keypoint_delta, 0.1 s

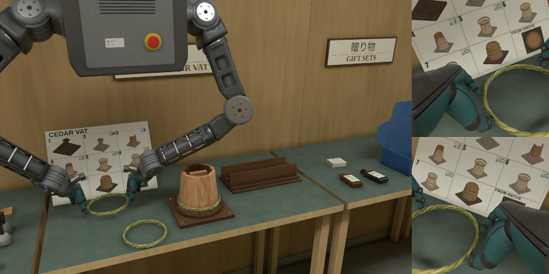R -301 649 1137, -30 95 -10, -35 -1 94, 32, tips 17 15 125, 15 80 125, 7 44 74, -10 40 66. L -458 657 1083, 30 95 11, 34 0 -94, 31, tips 18 -15 125, 16 -80 126, 6 -44 74, -10 -40 66. Base. Camera 692, 0 33 94, 100 1 0

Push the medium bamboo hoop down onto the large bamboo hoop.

R502493500498501505501501496t501500500i500499500m500500500r500500500 L499493499500500506502500497t501500500i500500500m500500500r500500500 B500500500
